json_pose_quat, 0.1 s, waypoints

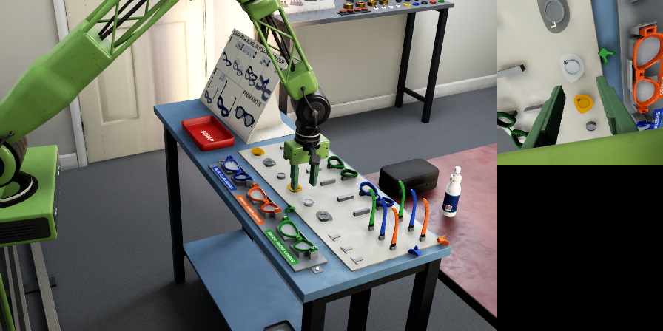R 821 -52 907, -1 3 -100, -98 -18 0, 47. Base. Camera 342 -1297 1705, 22 85 -49, 97 -25 1
{"arm": {"position": [0.821, -0.052, 0.907], "rotation": [0.008, -0.768, 0.641, 0.011], "gripper": 0.047}, "base": [0.000, 0.000, 0.000]}

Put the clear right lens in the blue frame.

{"arm": {"position": [0.832, -0.067, 0.891], "rotation": [0.003, -0.767, 0.641, 0.001]}}
